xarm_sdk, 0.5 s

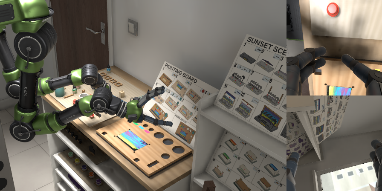R 398 -550 1196, 68 -69 24, -17 17 97, 126, tips 0 -75 146, 12 74 147, -12 74 147. L 446 -55 903, -6 0 -100, 100 -4 -6, 28, tips 0 22 145, 12 -23 146, -12 -23 146. Base. Camera -429 -1413 1952, 55 66 -51, 77 -64 1
right.set_servo_cartesian([397.5, -549.7, 1195.9, 76.0, -0.1, 44.3])
right.set_gripper_position(850)
right.move_thumb(0.0, -74.9, 145.6)
right.move_index(11.5, 73.7, 146.7)
right.move_middle(-11.5, 73.7, 146.7)
left.set_servo_cartesian([445.9, -55.3, 902.8, -176.5, 0.2, 88.0])
left.set_gripper_position(186)
left.move_thumb(0.0, 21.8, 145.3)
left.move_index(11.5, -23.0, 146.3)
left.move_middle(-11.5, -22.8, 146.3)
base.move(0.0, 0.0, 0.0)

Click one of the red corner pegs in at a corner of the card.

right.move_thumb(0.0, -74.8, 145.6)
right.move_index(11.5, 73.6, 146.8)
right.move_middle(-11.5, 73.6, 146.8)
left.set_servo_cartesian([440.2, 4.6, 899.6, -175.4, -0.1, 89.4])
left.set_gripper_position(184)
left.move_thumb(0.0, 22.8, 145.3)
left.move_index(11.5, -22.5, 146.5)
left.move_middle(-11.5, -22.3, 146.5)
base.move(-0.1, 0.0, 0.0)
